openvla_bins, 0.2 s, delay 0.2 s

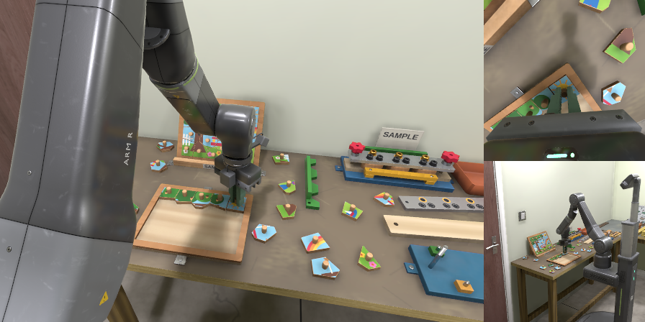R -13 100 701, -2 80 60, 77 40 -51, 11. Base. Camera 1331, 2 -80 -60

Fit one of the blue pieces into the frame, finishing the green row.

128 128 128 128 128 128 53 128 128 128
